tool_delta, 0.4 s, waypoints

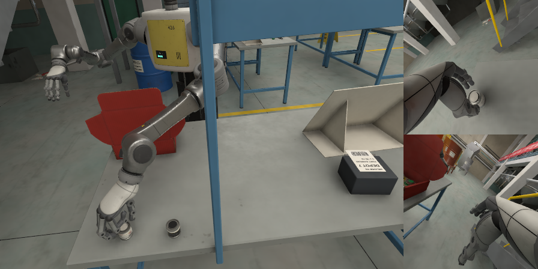R -714 407 1072, 1 97 -26, 3 -26 -97, 104, tips 9 -10 133, 25 110 136, 6 112 135, -12 113 132. L -274 559 429, 0 100 1, 65 0 76, 50, tips 13 -17 134, 25 -84 136, 7 -83 136, -11 -43 71. Base. Camera 1409, -4 54 84, 100 8 0

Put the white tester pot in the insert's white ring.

R500500500500500499499t500500500i500502500m500500500r500500500 L499498516500500500469t501491501i500510500m500509500r500500499 B500500500
